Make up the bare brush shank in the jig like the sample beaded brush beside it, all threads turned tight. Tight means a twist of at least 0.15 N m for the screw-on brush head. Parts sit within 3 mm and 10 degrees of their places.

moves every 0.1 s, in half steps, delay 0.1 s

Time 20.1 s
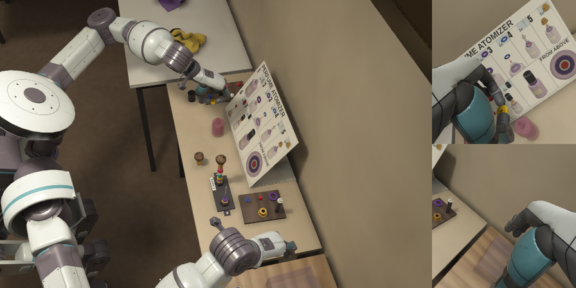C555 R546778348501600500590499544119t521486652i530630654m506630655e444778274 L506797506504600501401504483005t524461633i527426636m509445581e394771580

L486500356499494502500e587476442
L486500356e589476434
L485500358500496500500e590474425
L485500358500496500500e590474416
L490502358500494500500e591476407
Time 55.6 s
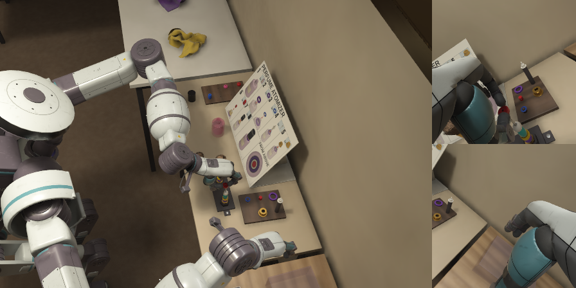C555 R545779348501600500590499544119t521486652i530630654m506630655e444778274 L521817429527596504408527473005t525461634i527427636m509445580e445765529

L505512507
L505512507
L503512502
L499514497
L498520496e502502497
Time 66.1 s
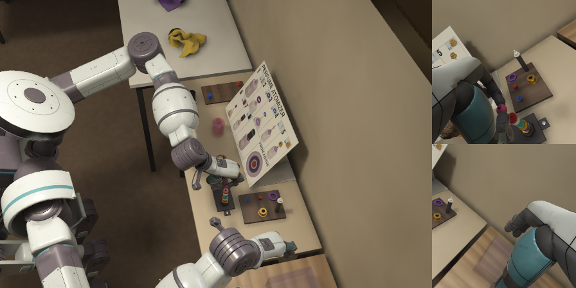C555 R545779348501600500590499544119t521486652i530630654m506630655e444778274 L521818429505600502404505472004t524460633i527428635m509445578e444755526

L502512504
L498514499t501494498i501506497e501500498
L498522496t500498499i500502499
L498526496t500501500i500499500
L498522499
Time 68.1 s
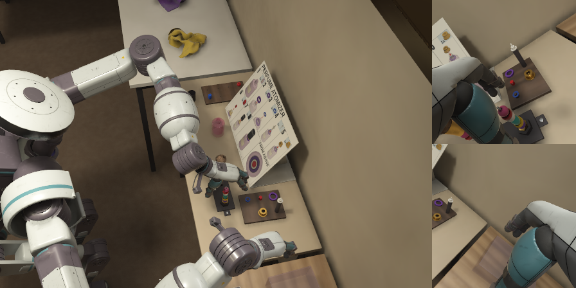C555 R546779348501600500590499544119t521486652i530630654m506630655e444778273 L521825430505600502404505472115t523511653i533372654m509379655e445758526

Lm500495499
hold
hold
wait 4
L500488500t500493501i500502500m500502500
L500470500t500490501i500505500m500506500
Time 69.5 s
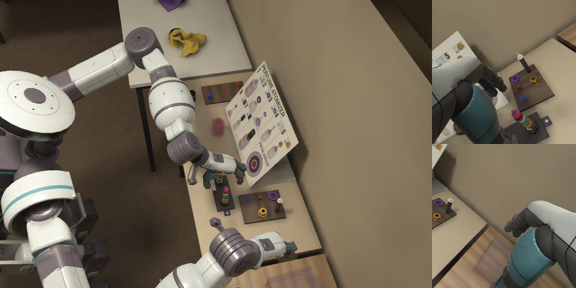C555 R546779348501600500590499544119t521486652i530630654m506630655e444778274 L516811430505600503404505474091t521495653i534384655m509384654e442751527

L396474523498510503500t500489500i500510500m500511500e458478557
L395484534500510504500t500489500i500511500m500511500e453482561
L403490548500512504500t500497500i500511500m500511500e445494575
L428500569500514504500t500498500i500511500m500505500e435506589
L453516589499514506500t500499500i500505500m500505500e428524597
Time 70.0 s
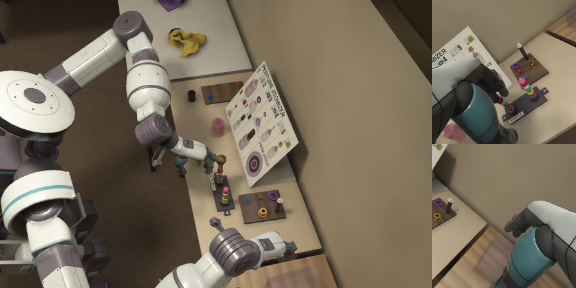C555 R546779348501600501590499544119t521486652i530630654m506630655e444778274 L491805439504600502401504484061t521482653i534400655m509401654e431745543

L484534599499512506500t500498500i500504500e430544593
L507546599499512506500t500501500i500501500m500501500e432550585
L523554596500512504500t500496500i500504500m500502500
L529556590499510502500t500499500i500501500m500501500
L526554580499508502500t500498500i500501500
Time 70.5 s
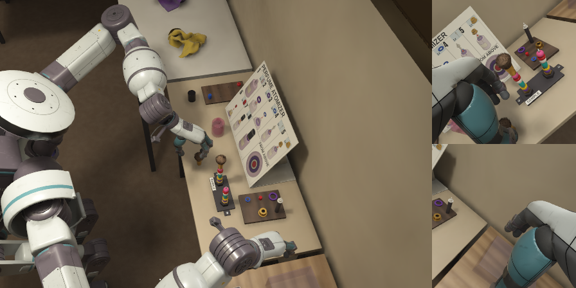C555 R546779348501600500590499544119t521486652i530630654m506630655e444778274 L490815463501600501400501495054t521480653i534406655m509405654e413755565

L522550566499508502500i500499500
L514542540e475526523
L508534518
L501520503
hold
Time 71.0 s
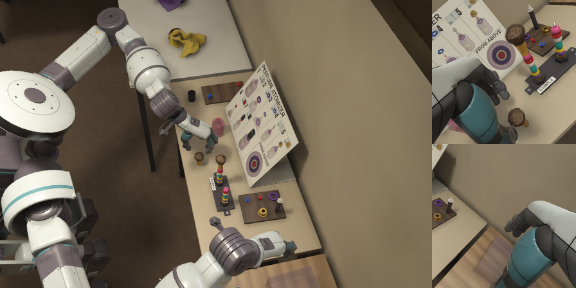C555 R545779348501600500590499544119t521486652i530630654m506630655e444779274 L493826475500600500400500499053t521479653i534406655m509405654e405765573

hold
hold
L505512496
L508526493
L506548494
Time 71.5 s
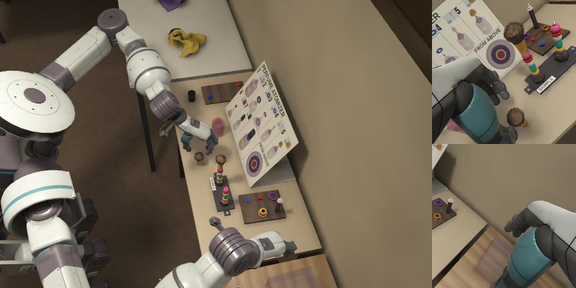C555 R545778348501600500590499544119t521486652i530630654m506630655e444779274 L494828475500600500400500499053t521479653i534406655m509405654e405766573

L502562497t500498500i500502500m500502500e506530501
L498570499500502500500t500495500i500505500m500505500e503532502
L500560500i500505500
L499550502t500496500i500505500m500505500
L500534500t500496500i500505500m500505500
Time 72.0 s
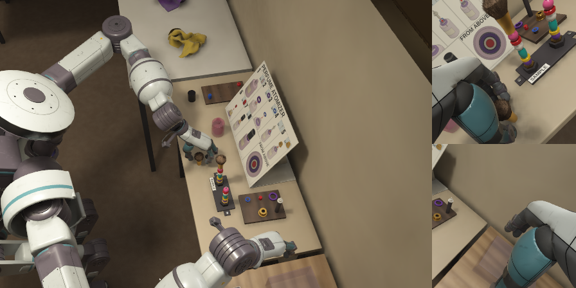C555 R545779348501600500590499544119t521486652i530630654m506630655e444778274 L494842474500600500400500500045t521475653i534410655m509410654e408774572

L500518500t500496500i500505500m500505500
Lt500496500i500505500m500505500
Lt500496500i500505500m500505500
Lt500496500i500505500m500505500
Lt500495500i500505500m500505500
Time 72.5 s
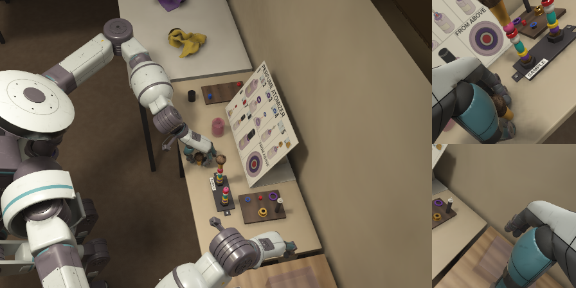C555 R545779348501600500590499544119t521486652i530630654m506630655e444778274 L494846474500600500400500500031t522470653i534418655m509418654e408777572

Lt500495500i500505500m500505500
Lt500495500i500505500m500505500
Lt500495500i500505500m500505500
Lt500495500i500506500m500505500
Lt499495500i500506500m500505500
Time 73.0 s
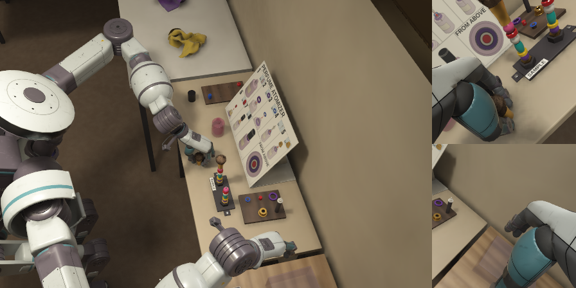C555 R545779348501600500590499544119t521486652i530630654m506630655e444778274 L494846474500600500400500500016t522462653i534426655m509426654e408777572

Lt499500500i500501500m500505500
Lm500505500
Lt501497499i500502499m500500499
Lt501489497i499506498m500502498
L500498500t501487497i499507498m500503498
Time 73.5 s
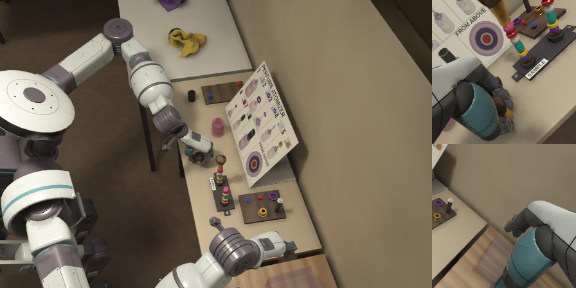C555 R546779348501600500590499544119t521486652i530630654m506630655e444778274 L494846474500600500400500500012t521461653i534428655m509430654e408777573

L500482500t501487497i498508498m500505498
L500462496500496500500t502486496i498509497m500506497
L504438481500476500500t502485496i498510497e527458477
L508422463500452500500e562440445
L512410443503426499500t502483495i498511496m499506497e597428408
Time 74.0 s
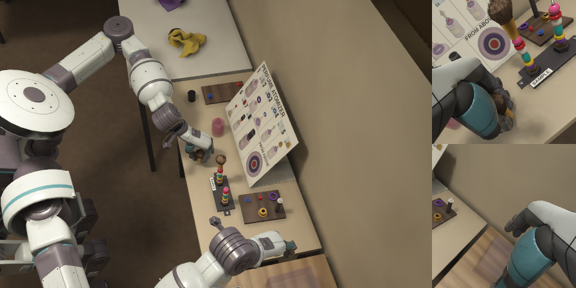C555 R545778348501600500590499544119t521486652i530630654m506630655e444778274 L495837472500600499401500489009t521459653i534429655m509431654e409773571

L516406428503410499500t502481494m499507497e616432380
Re502502501 L517400419503408499500t502479493i497512495m499508496e615428361
L515400418503414502500t503479493e600424350
L517396419504420500500e572382343
L516402421504420500500i498513496e541346337
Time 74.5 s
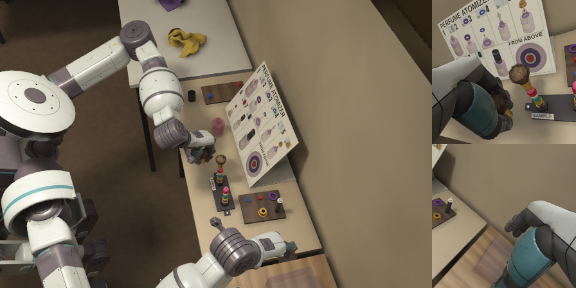C555 R546779348501600500590499544119t521486652i530630654m506630655e444778274 L498813454500600499434499425008t521458653i534429655m509431653e434756543

L514418432504414500500e514334332
L517442443503406499500e519402352
L539478449503404499500e539482365
L568508447500410500500e547514359
L585528445500414500500e538512346
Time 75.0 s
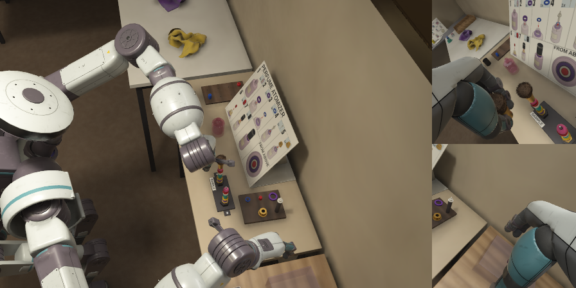C555 R545778348501600500590499544119t521486652i530630654m506630655e444778274 L505798438500600500507500400008t521458653i534429655m509431653e443729505

L581532448501420498500e528516348
L554532462501446498500e522526395
L527534481501476498500e515532453
L510524499
hold
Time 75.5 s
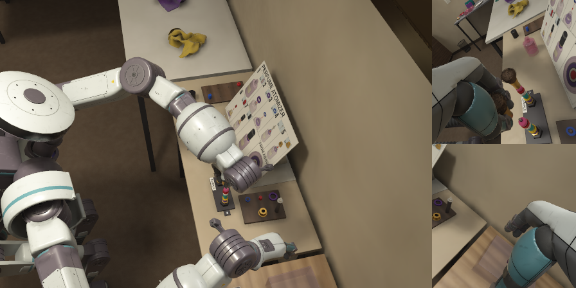C555 R545779348501600500590499544119t521486652i530630654m506630655e444778274 L519807428499600501553501415008t521458653i534429655m509431653e450735475

hold
hold
hold
hold
L504510500504500498500
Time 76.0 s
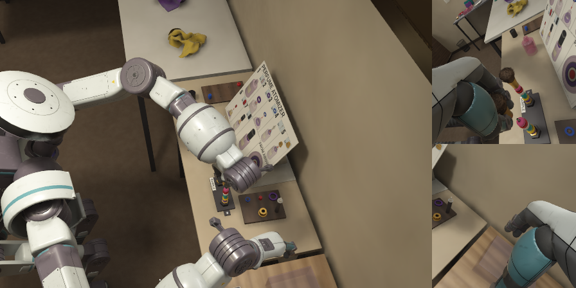C555 R545779348501600500590499544119t521486652i530630654m506630655e444778274 L519807428500600501552501415008t521458653i534429655m509431653e450736476

L508518498506500497500
L510522494506500497500i497513494m499507497
L510520494506500497500
L504518498
L499514502503500499500
